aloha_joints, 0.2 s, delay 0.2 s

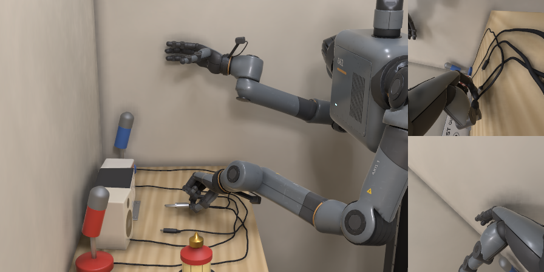R joints -24 32 14 135 -29 -32 144, 495 -430 392, 97 24 3, 23 -96 16, 96, tips 17 -13 122, 29 106 124, 6 107 125, -18 107 121. L joints 16 11 -60 94 -3 -33 -16, 497 -160 25, 62 -12 -77, -10 97 -24, 0, tips 17 -37 107, 25 -54 109, 6 -44 68, -13 -41 60. Torso joints 682. Camera 693 1315 735, -15 -93 -32, -99 16 0
[0.287, 0.189, -1.044, 1.641, -0.053, -0.577, -0.285, 0.00, 0.017, -0.037, 0.107, 0.025, -0.054, 0.109, 0.006, -0.044, 0.068, -0.013, -0.041, 0.060, -0.413, 0.552, 0.250, 2.350, -0.511, -0.567, 2.515, 1.00, 0.017, -0.013, 0.122, 0.029, 0.106, 0.124, 0.006, 0.107, 0.125, -0.018, 0.107, 0.121, 0.682]

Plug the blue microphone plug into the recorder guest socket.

[0.415, 0.181, -1.029, 1.560, 0.062, -0.557, -0.305, 0.00, 0.018, -0.041, 0.106, 0.024, -0.050, 0.107, 0.006, -0.044, 0.065, -0.013, -0.042, 0.058, -0.413, 0.552, 0.250, 2.350, -0.511, -0.566, 2.515, 1.00, 0.017, -0.013, 0.122, 0.029, 0.106, 0.124, 0.006, 0.107, 0.125, -0.018, 0.107, 0.121, 0.682]
